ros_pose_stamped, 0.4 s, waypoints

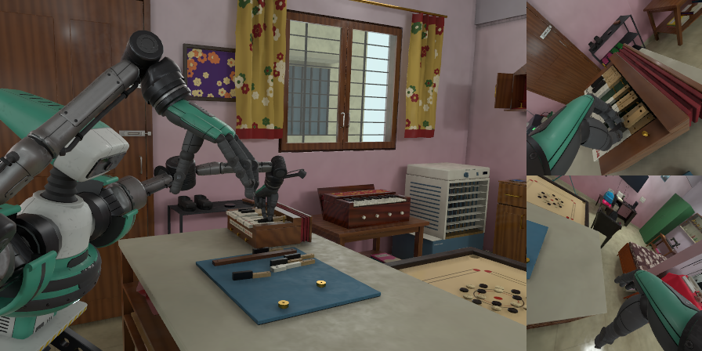R 482 -241 358, 0 0 -100, 100 0 0, 96, tips 15 -12 123, 21 106 124, 4 106 125, -13 107 122, -28 104 102. L 521 645 107, -2 -3 -100, 44 -90 1, 8, tips 14 -36 125, 23 -59 126, 6 -59 126, -10 -41 59, -21 -40 54. Base. Camera 604 -878 466, -7 99 -13, 100 7 2
right_pose: {position: {x: 0.4816, y: -0.2411, z: 0.3583}, orientation: {x: -0.707, y: -0.707, z: 0.000, w: 0.001}}
right_gripper: {position: 0.0960}
right_thumb: {thumb_x: 0.0150, thumb_y: -0.0120, thumb_z: 0.1231}
right_index: {index_x: 0.0211, index_y: 0.1056, index_z: 0.1242}
right_middle: {middle_x: 0.0040, middle_y: 0.1063, middle_z: 0.1253}
right_ring: {ring_x: -0.0125, ring_y: 0.1067, ring_z: 0.1216}
right_little: {little_x: -0.0281, little_y: 0.1044, little_z: 0.1022}
left_pose: {position: {x: 0.5206, y: 0.6446, z: 0.1072}, orientation: {x: 0.974, y: 0.227, z: -0.014, w: 0.011}}
left_gripper: {position: 0.0081}
left_thumb: {thumb_x: 0.0144, thumb_y: -0.0360, thumb_z: 0.1247}
left_index: {index_x: 0.0235, index_y: -0.0592, index_z: 0.1261}
left_middle: {middle_x: 0.0061, middle_y: -0.0590, middle_z: 0.1259}
left_ring: {ring_x: -0.0096, ring_y: -0.0413, ring_z: 0.0591}
left_little: {little_x: -0.0213, little_y: -0.0403, little_z: 0.0539}
base: {forward: 0.0000, left: 0.0000, turn_left: 0.000}

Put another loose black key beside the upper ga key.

right_pose: {position: {x: 0.4820, y: -0.2405, z: 0.3584}, orientation: {x: -0.707, y: -0.707, z: 0.001, w: 0.001}}
left_pose: {position: {x: 0.5202, y: 0.6454, z: 0.1159}, orientation: {x: 0.971, y: 0.231, z: -0.055, w: 0.024}}
left_gripper: {position: 0.0000}
left_thumb: {thumb_x: 0.0164, thumb_y: -0.0420, thumb_z: 0.1227}
left_index: {index_x: 0.0235, index_y: -0.0552, index_z: 0.1241}
left_middle: {middle_x: 0.0064, middle_y: -0.0546, middle_z: 0.1239}
left_ring: {ring_x: -0.0097, ring_y: -0.0415, ring_z: 0.0588}
left_little: {little_x: -0.0210, little_y: -0.0403, little_z: 0.0538}
base: {forward: 0.0001, left: -0.0001, turn_left: 0.000}
